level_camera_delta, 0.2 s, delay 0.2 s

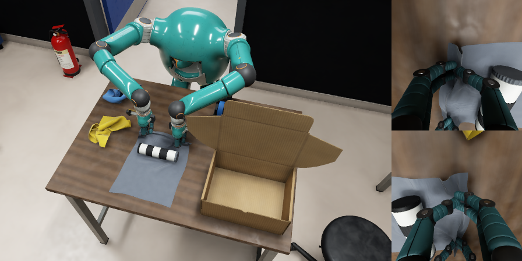R -210 1156 851, 0 100 3, 24 -3 97, 0, tips 0 -2 141, 12 3 145, -12 3 145. L -62 1170 802, 1 100 3, -25 3 -97, 0, tips 0 6 142, 12 -8 144, -12 -9 144. Base. Camera 1184, 1 80 60, 100 -1 0

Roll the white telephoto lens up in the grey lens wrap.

R500500499t500496501i500502501m500501500 L500504499500500500502t500499501i500501501m500501501 B500500500
